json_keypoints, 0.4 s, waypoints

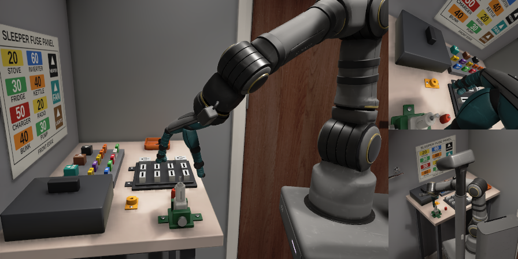R 411 151 996, 5 -4 -100, 88 -47 6, 81, tips 13 -10 103, 19 88 105, 5 87 106. Base. Camera 314 629 1188, 14 -96 -24, -99 -15 2
{"arm": {"points": [405.4, 155.0, 1116.1, 366.7, 174.5, 993.4, 455.2, 127.0, 999.2], "thumb": [12.7, -10.0, 103.4], "index": [19.4, 87.9, 104.7], "middle": [5.2, 87.3, 105.7]}, "base": [0.0, 0.0, 0.000]}

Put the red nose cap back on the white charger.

{"arm": {"points": [406.7, 149.1, 1115.8, 375.1, 163.7, 993.5, 449.8, 126.0, 998.4], "thumb": [12.6, 4.6, 104.2], "index": [20.1, 77.2, 105.3], "middle": [5.6, 77.4, 105.2]}}
